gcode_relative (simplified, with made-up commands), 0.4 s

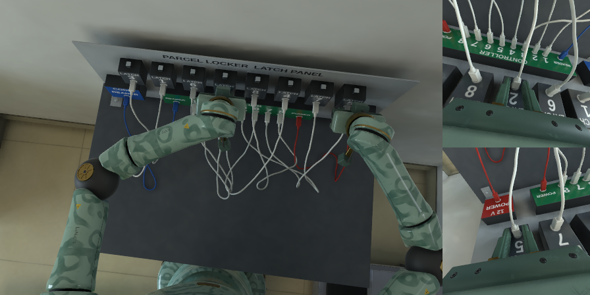R 623 -299 243, 53 -1 -85, 0 100 -1, 25. L 624 21 244, 53 1 -85, 0 100 1, 25. Base. Camera 293 -19 1203, 20 3 -98, 13 -99 0

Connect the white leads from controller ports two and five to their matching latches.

T1 G91 G1 X-5.6 Y0.1 Z3.7
T2 G91 G1 X-6.0 Y-0.2 Z3.7
M100 (base) -0.4 0.0 0.0
